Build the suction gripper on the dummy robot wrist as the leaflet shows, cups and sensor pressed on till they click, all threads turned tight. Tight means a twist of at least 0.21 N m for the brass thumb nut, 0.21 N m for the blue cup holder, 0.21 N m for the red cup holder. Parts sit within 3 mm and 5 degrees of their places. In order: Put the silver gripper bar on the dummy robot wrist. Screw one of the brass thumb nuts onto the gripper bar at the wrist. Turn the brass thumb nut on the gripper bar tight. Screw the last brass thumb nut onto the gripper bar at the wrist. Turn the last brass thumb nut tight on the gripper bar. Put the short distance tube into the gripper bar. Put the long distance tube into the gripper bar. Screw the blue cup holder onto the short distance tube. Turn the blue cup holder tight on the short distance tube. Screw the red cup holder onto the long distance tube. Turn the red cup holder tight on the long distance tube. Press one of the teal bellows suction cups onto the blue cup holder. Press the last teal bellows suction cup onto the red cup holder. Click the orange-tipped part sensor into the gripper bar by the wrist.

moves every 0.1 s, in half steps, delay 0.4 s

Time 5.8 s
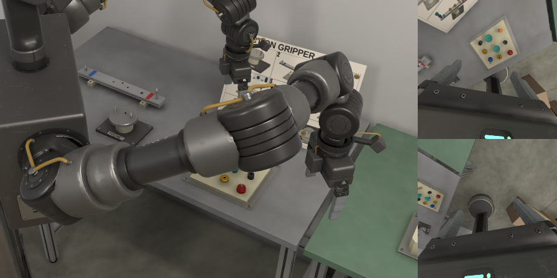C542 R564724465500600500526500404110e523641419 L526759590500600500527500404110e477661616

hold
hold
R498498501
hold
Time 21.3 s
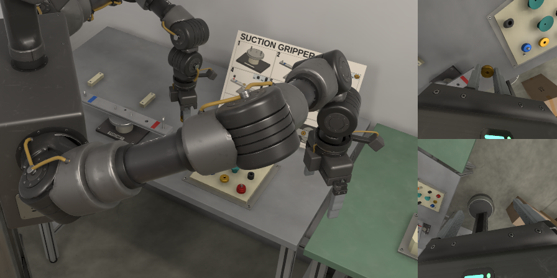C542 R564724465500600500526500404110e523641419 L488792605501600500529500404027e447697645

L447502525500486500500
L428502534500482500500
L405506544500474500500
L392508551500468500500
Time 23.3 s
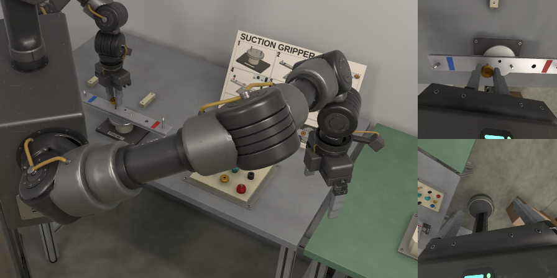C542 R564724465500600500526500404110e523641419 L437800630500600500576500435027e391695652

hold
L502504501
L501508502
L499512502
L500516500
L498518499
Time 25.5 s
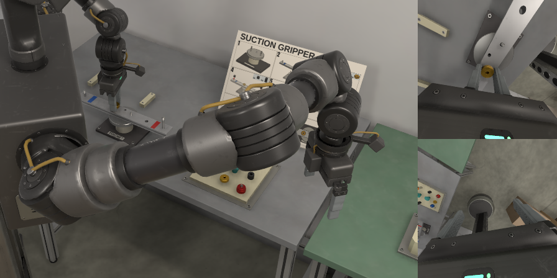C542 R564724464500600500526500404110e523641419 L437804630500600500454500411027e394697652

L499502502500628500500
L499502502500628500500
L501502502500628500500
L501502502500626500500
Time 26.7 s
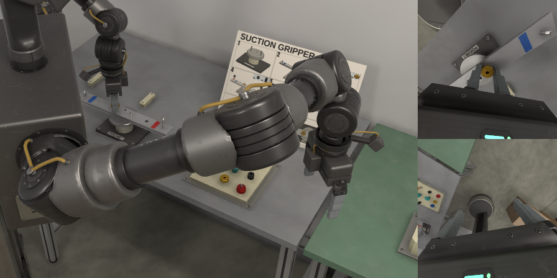C542 R564724464500600500526500404110e523641419 L436804630500600500493500600027e394697652

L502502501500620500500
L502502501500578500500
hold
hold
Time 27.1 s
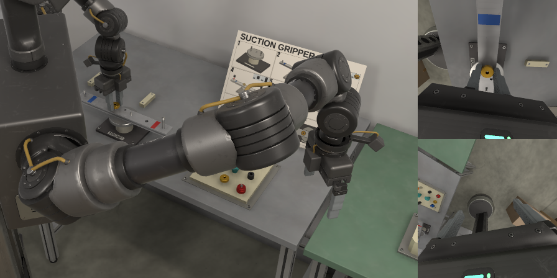C542 R564724465500600500526500404110e523641419 L436805630500600500580500560027e394696652

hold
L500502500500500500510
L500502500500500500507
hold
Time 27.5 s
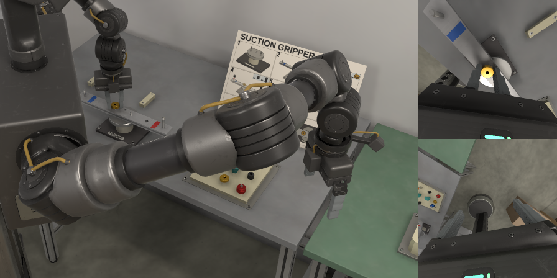C542 R564724464500600500526500404110e523641419 L437805630500600500598500518027e394696652

hold
L501498498500474500500
L501498498500426500500
L500500500500390500500
L500500500500376500500
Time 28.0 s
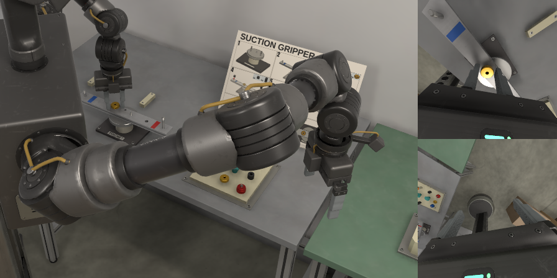C542 R564724465500600500526500404110e523641419 L437805630500600500598500518034e394696652

L500500500500374500500
L500500500500374500500
L500500500500374500500
L500498500500374500500e503496503
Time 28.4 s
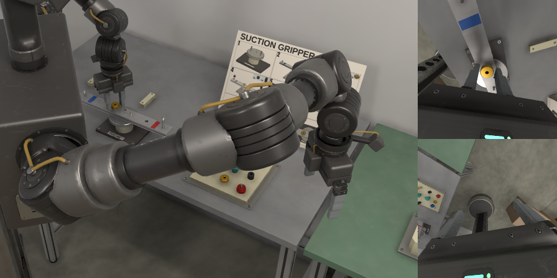C542 R564724464500600500526500404110e523641419 L437805630500600500574500567034e394697652

L498500499500374500500
L502500501500374500500
L498500499499374502500
L500500500500374500500
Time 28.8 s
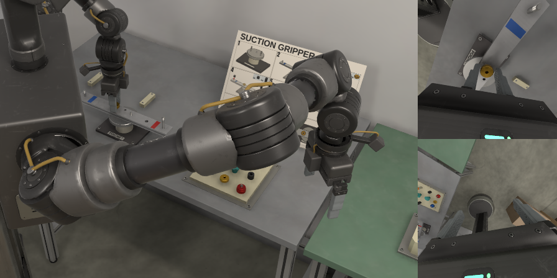C542 R564724465500600500526500404110e523641419 L437805630500600500505500600034e394697652

L500500500502372501500
L500500500500374500500
L501500498500374500500
L500500500500372500500
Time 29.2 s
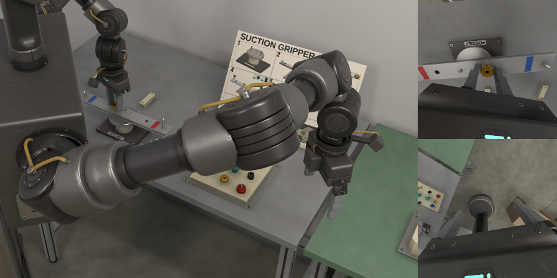C542 R564724465500600500526500404110e523641419 L437805630500600500425500566034e394696652

L500498500499372502500
L498500499499374502500
L500500500500374500500
L500500500500372500500
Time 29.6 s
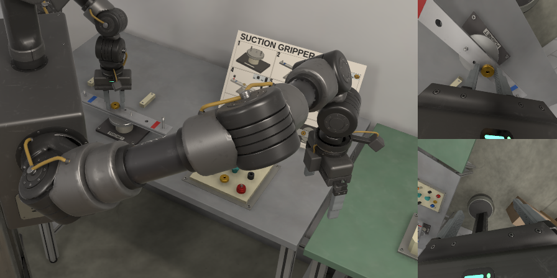C542 R564724465500600500526500404110e523641419 L437805630500600500402500483034e394696652

L500498500500374500500
L501500498500374500500e506498502
L501500498500374500500
L502500501500374500500
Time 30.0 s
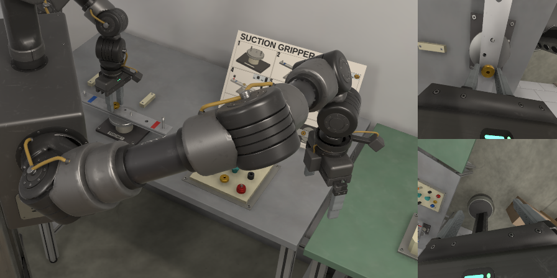C542 R564724465500600500526500404110e523641419 L437805630500600500463500407034e393697652

L498500499499402502466
L498500499500448500500
hold
hold
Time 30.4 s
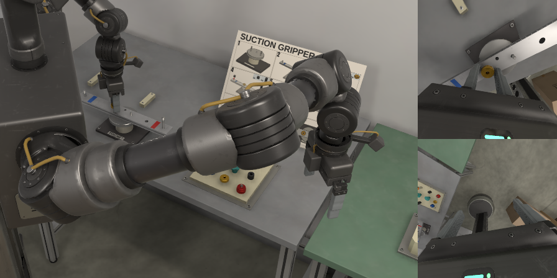C542 R564724465500600500526500404110e523641419 L437805630500600500540500408034e394696652

hold
hold
L500500500500550500500
L500500500500600500500
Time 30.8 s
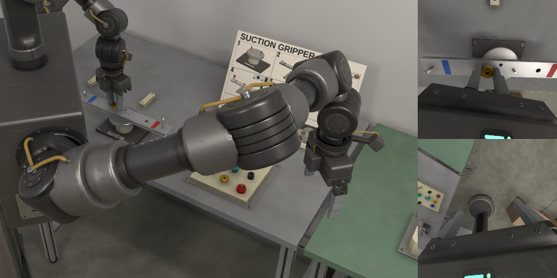C542 R564724464500600500526500404110e523641419 L437805630500600500576500435026e394696652

L500500500500624500500
L499500502500628500500
L499500502500626500500
L499500502500628500500
L499500502500628500500
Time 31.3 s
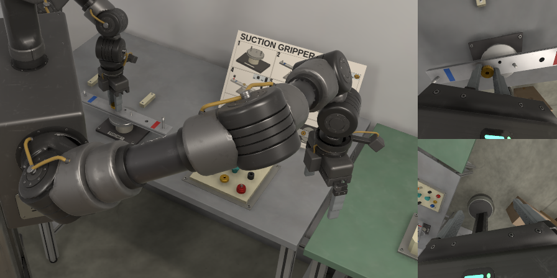C542 R564724464500600500526500404110e523641419 L437805630500600500551500414026e394697652

L499500504500628500500
L499500504500626500500
L499500504500626500500
L499500504500626500500
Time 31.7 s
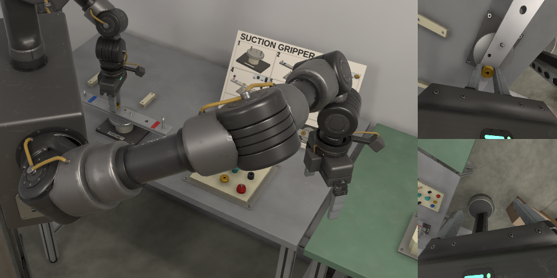C542 R564724464500600500526500404110e523641419 L437805630500600500454500411026e394697652

L499500504500628500500
L501500504500626500500
L501500504501626498500
L501500504501626498500
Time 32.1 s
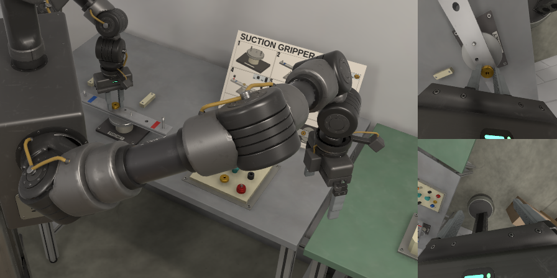C542 R564724464500600500526500404110e523641419 L437805630500600500402500481026e394697652

L501500504501626498500
L503500503501626498500
L503500503501626498500e503496503
L503500503501626498500
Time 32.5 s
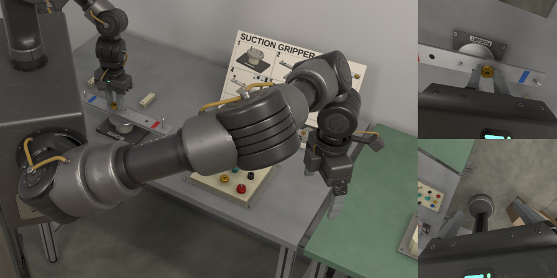C542 R564724464500600500526500404110e523641419 L436805630500600499417500557026e394697652

L503500503498626499500
L502500501498626499500
L502500501498626499500
L502500501498626499500
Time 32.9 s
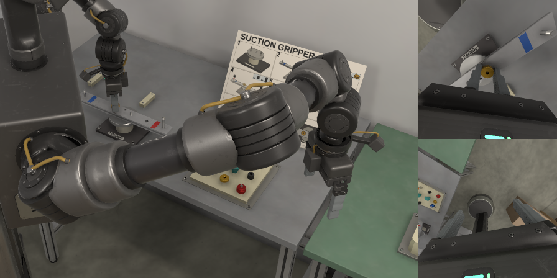C542 R564724464500600500526500404110e523641419 L436805630500600500504500600026e394697652

L502500501500620500500
L502500501500578500500
L502500501500530500500
hold
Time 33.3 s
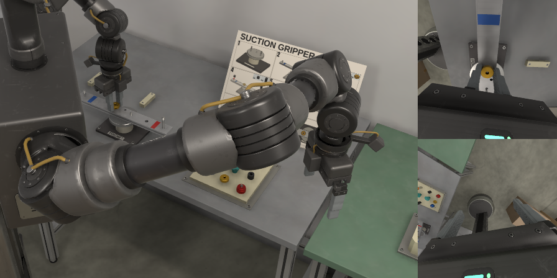C542 R564724465500600500526500404110e523641419 L436805630500600500573500568026e394697652

hold
L502500501500500500510
L502500501500500500508
hold
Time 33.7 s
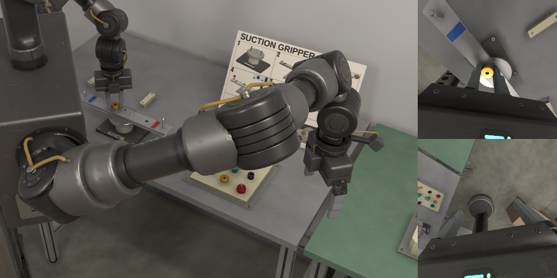C542 R564724464500600500526500404110e523641419 L437805630500600500598500518026e394697652

L500500500
L498500499500492500500
L498500499500450500500
L500500500500404500500
L500500500500380500500
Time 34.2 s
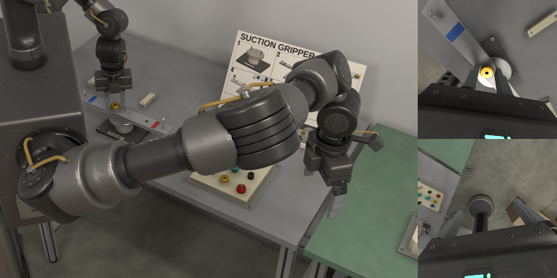C542 R564724465500600500526500404110e523641419 L437805630500600500598500518034e394697652

L501500498500374500500
L500498500500374500500
L498500499500372500500
L498500499500374500500
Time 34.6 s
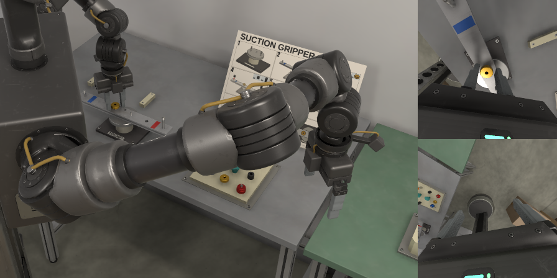C542 R564724465500600500526500404110e523641419 L437805630500600500587500549034e394697652

L500500500500376500500
L500498500502374501500
L500500500502374501500
L501500498500372500500
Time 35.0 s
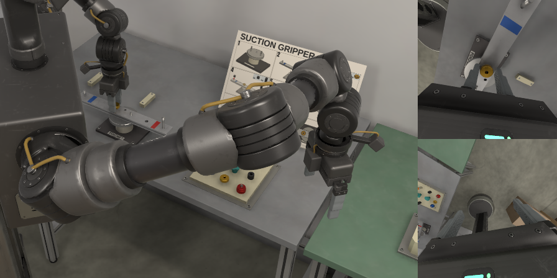C542 R564724465500600500526500404110e523641419 L437805630500600500515500599034e393697652

L501500498500374500500
L500498500500374500500
L500500500500374500500
L500500500500374500500
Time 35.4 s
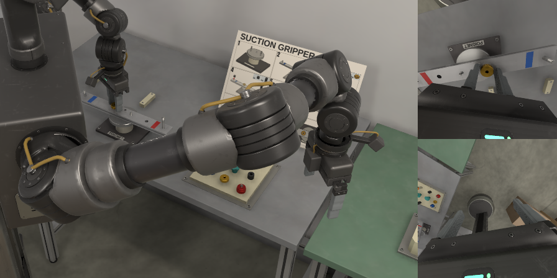C542 R564724465500600500526500404110e523641419 L437805630500600500425500566034e393697652

L500500500500374500500
L498500499500374500500
L500500500500374500500
L501500498500372500500
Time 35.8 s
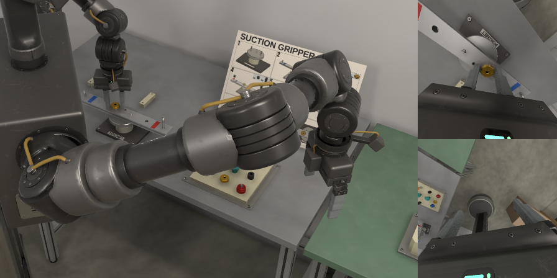C542 R564724465500600500526500404110e523641419 L437805630500600500400500493034e393697652

L501500498499374502500
L500500500500374500500e503496503
L500498500500374500500
L500498500500374500500
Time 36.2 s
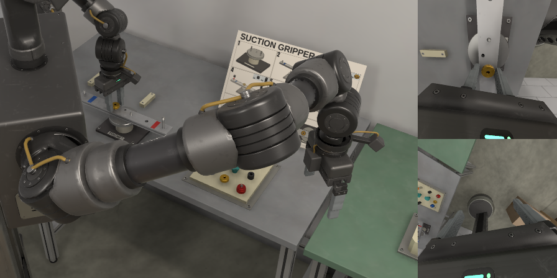C542 R564724465500600500526500404110e523641419 L437805630500600500443501418034e393697652

L498500499500382500466
L500500500500426500500
L500500500500470500500
hold
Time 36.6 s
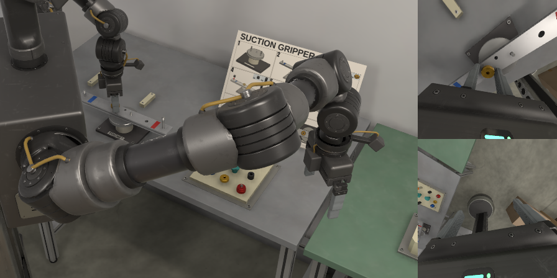C542 R564724465500600500526500404110e523641419 L437805630500600500530500405034e394697652

hold
hold
L500500500500550500500
L500500500500600500500
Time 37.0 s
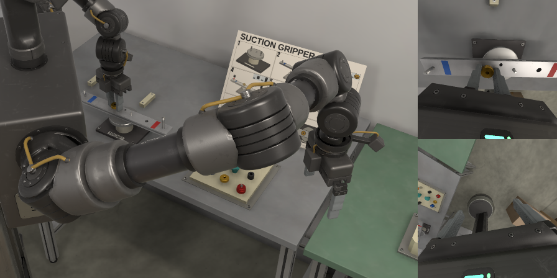C542 R564724465500600500526500404110e523641419 L437805630500600500576500435026e394697652

L500500500500624500500
L499500502500626500500
L499500502500628500500
L499500502500626500500
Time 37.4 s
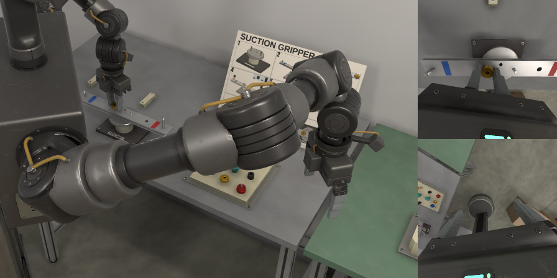C542 R564724464500600500526500404110e523641419 L437805630500600500568500427026e393697652

L499500502500626500500
L499500502498626499500
L499500502498626499500
L499500504500626500500
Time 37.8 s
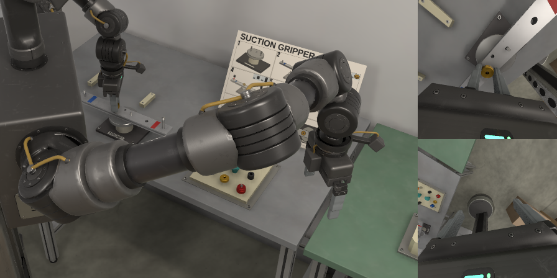C542 R564724464500600500526500404110e523641419 L437805630500600500485500401026e393698652

L499500504500628500500
L501500504500626500500
L501500504500626500500
L501500504501628498500e503496503
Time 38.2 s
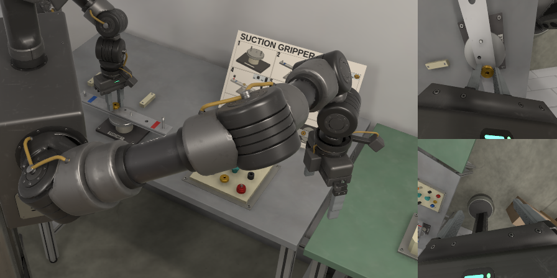C542 R564724464500600500526500404110e523641419 L437805630500600500409500460026e393698652

L501500504501628498500
L501500502501626498500
L501500502501626498500
L501500502501624498500
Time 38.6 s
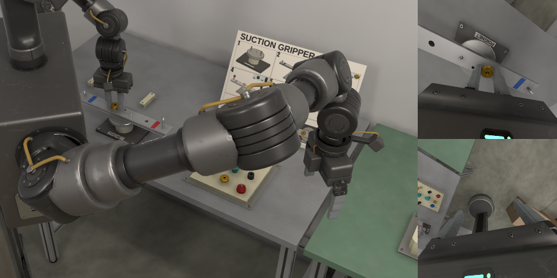C542 R564724464500600500526500404110e523641419 L437805630500600499407500536026e393698652

L501500502501626498500
L501500502500628500500
L501500502498628499500
L502500501498628499500
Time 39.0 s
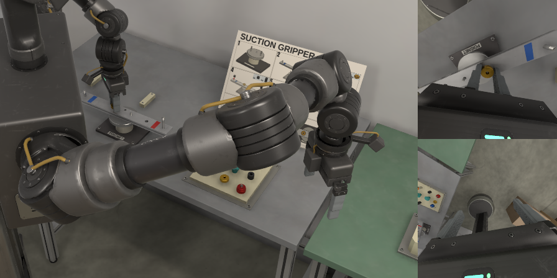C542 R564724464500600500526500404110e523641419 L436805630500600500481500598026e394697652

L502500501498626499500
L502500501500618500500
L502500501500578500500
hold
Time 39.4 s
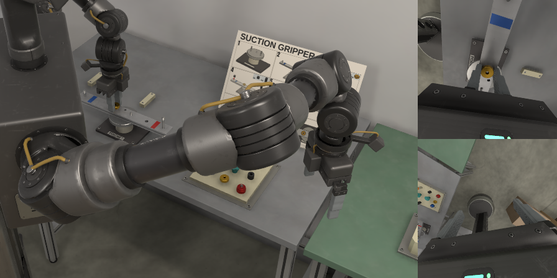C542 R564724464500600500526500404110e523641419 L436805630500600500566500575026e393697652

L502500501500506500500
hold
hold
L500500500500500500510
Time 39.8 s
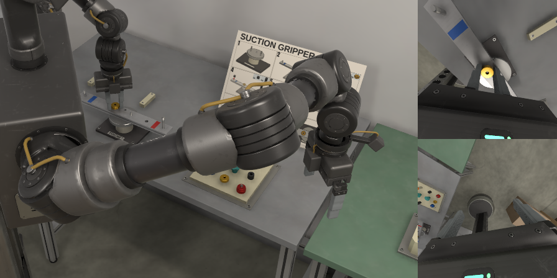C542 R564724465500600500526500404110e523641419 L437805630500600500598500518026e393698652

L500500500500500500508
hold
hold
L500500500500472500500
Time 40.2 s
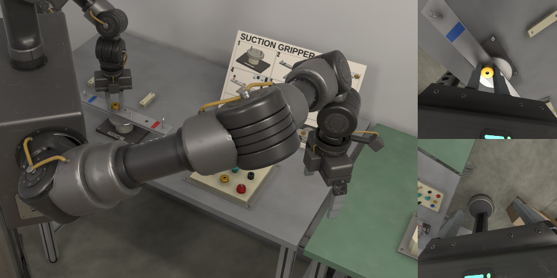C542 R564724465500600500526500404110e523641419 L437805630500600500598500517026e393698652

L500500500500424500500
L500500500500388500500
L500500500500376500500
L498500499500374500500
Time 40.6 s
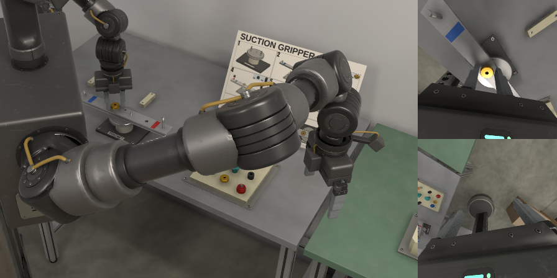C542 R564724465500600500526500404110e523641419 L437805630500600500598500519034e393698652

L500498500500374500500
L500498500500374500500
L498500499500374500500
L500500500500374500500
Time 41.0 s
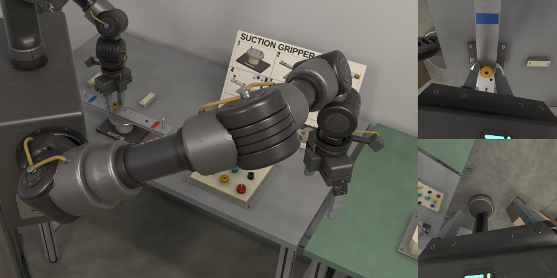C542 R564724465500600500526500404110e523641419 L437805630500600500548500588034e393698652

L501500498500374500500
L501500498500374500500
L500500500500372500500
L500500500499372502500
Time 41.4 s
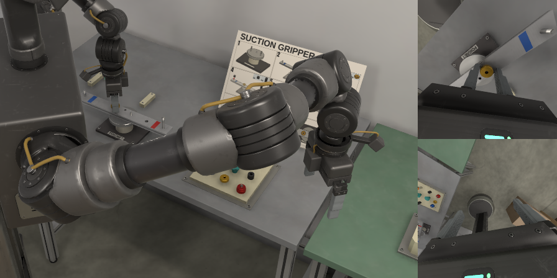C542 R564724465500600500526500404110e523641419 L437805630500600500471500596034e393698652

L498500499499376502500
L500500500500374500500
L500498500502372501500
L500500500499372502500
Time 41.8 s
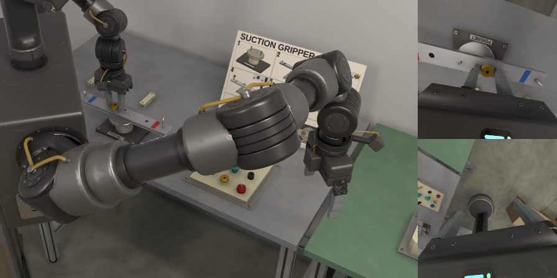C542 R564724465500600500526500404110e523641419 L437805630501600500407501537034e393698652

L501500498500374500500
L500500500500374500500
L500500500500372500500
L500500500499374502500
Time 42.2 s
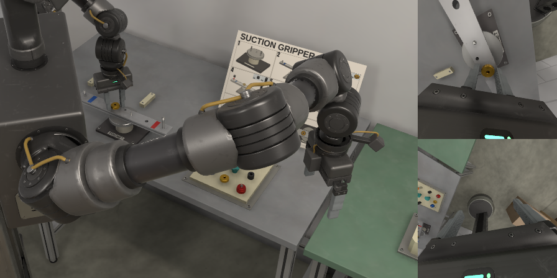C542 R564724465500600500526500404110e523641419 L437805630500600500413500450034e393698652

L500500500500374500500
L500500500500376500500
L498498499500376500500
L501498498500402500466e507494504
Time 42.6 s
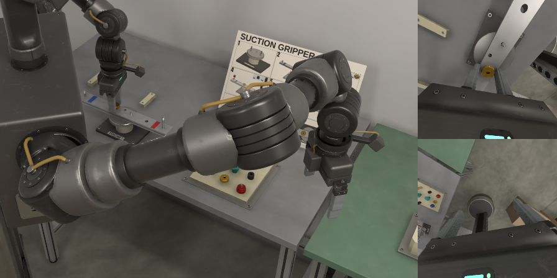C542 R564724465500600500526500404110e523641419 L437805630500600500486500401034e393698652

L500500500500448500500
hold
hold
hold
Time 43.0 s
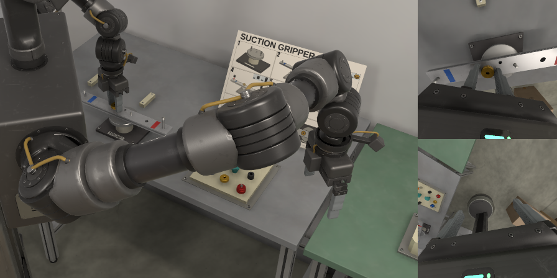C542 R564724465500600500526500404110e523641419 L436805630500600500571500429034e393698652

hold
L498500499500550500500
L498500499500600500500
L498500499500624500500
L498500499500626500500
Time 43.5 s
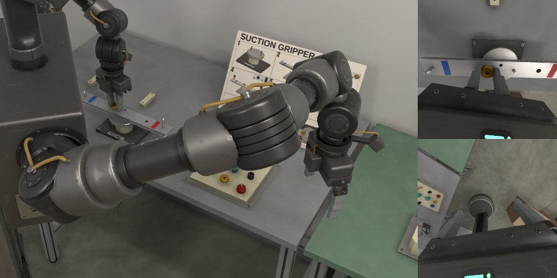C542 R564724464500600500526500404110e523641419 L437805630500600500576500435027e393697652

L498500501500626500500
L498500501500628500500
L498500501500626500500
L499500504500628500500
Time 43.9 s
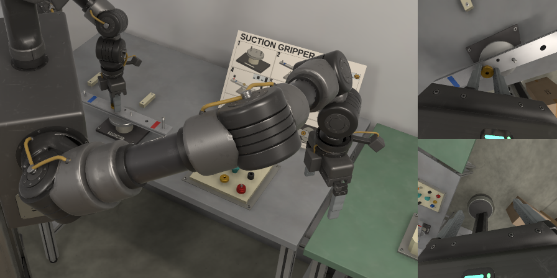C542 R564724464500600500526500404110e523641419 L437805630500600500519500402027e393698652

L499500504500626500500
L499500504500626500500
L499500504500628500500
L499500504500626500500
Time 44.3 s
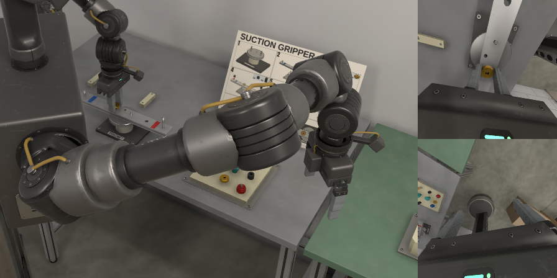C542 R564724464500600500526500404110e523641419 L437805630500600500435500424027e393698652

L501500504500628500500
L501500504500626500500
L501500504500626500500
L503500505501626498500
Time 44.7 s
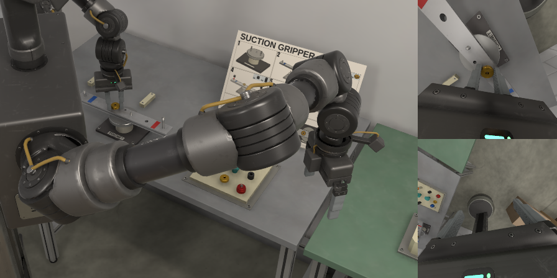C542 R564724464500600500526500404110e523641419 L437805630500600500400500492027e393698652

L503500505501628498500
L503500503501628498500
L503500503499626498500
L503500503498628499500
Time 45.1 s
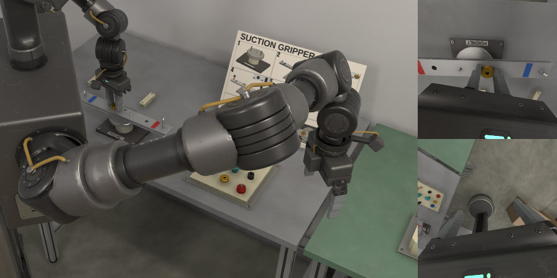C542 R564724464500600500526500404110e523641419 L436805630499600500440500580027e393698652

L504500501498628499500
L504500501498626499500
L502500501498626499500
L502500501498620499500
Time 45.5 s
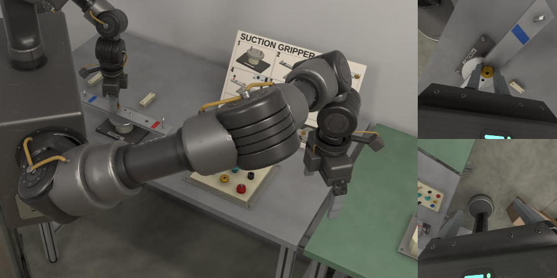C542 R564724464500600500526500404110e523641419 L436805630500600500515500599027e393698652

L502500499498578499500
L502500499500530500500
hold
hold
